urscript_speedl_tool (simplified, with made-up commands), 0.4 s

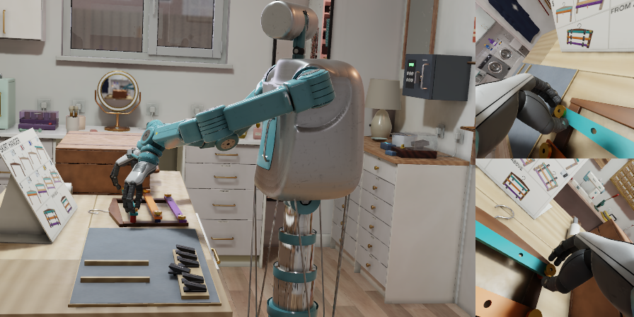R -369 470 2263, -1 100 0, -100 -1 -8, 33, tips 15 23 124, 24 71 125, 6 72 125. L -293 469 1953, -1 100 0, 28 1 96, 34, tips 15 -22 125, 24 -71 126, 7 -71 125. Base. Camera 530, 1 15 99, 100 -5 0

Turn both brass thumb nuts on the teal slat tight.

right: speedl(in_tool([0.000, 0.000, 0.000, 0.00, 0.00, 0.00]), a=5)
right: rq_move(192)
right: set_thumb([0.002, 0.011, 0.000])
right: set_index([-0.002, -0.011, -0.001])
right: set_middle([0.000, -0.012, -0.001])
left: speedl(in_tool([0.000, 0.000, 0.000, 0.00, 0.00, 0.00]), a=5)
left: rq_move(209)
left: set_thumb([0.000, -0.020, 0.000])
left: set_index([0.000, 0.020, 0.002])
left: set_middle([0.000, 0.028, 0.000])
set_base([0.000, 0.000, 0.000])
